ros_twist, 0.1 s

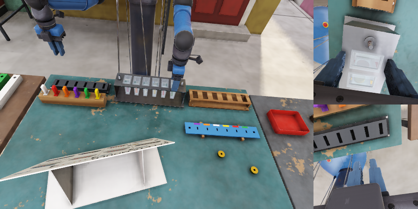R 369 -340 191, 0 0 -100, -3 -100 0, 16. L 428 201 113, 0 0 -100, 100 -3 0, 72. Base. Camera 1032 87 692, -62 4 -78, -3 100 8

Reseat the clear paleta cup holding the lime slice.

right_twist: {linear: {x: 0.000, y: 0.000, z: 0.000}, angular: {x: 0.00, y: 0.00, z: 0.00}}
right_gripper: {position: 0.016}
left_twist: {linear: {x: 0.002, y: 0.000, z: -0.007}, angular: {x: -0.02, y: 0.02, z: 0.00}}
left_gripper: {position: 0.051}
cmd_vel: {linear: {x: 0.000, y: 0.000}, angular: {z: 0.00}}
